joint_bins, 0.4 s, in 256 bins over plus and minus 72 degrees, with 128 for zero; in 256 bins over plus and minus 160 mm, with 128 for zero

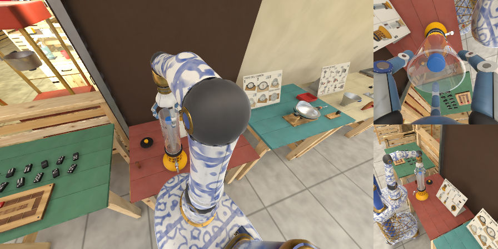R joints -17 -1 -31 106 0 74 -123, 403 -85 447, 1 1 -100, -33 94 1, 97, tips 0 -58 147, 50 28 147, -48 27 146. Torso joints 571. Base. Camera 3 104 873, 54 -40 -74, -60 -80 0

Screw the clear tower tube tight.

128 127 129 129 128 128 147 138 128 153 123 99 111 117 158 111 117 128 128 128 128
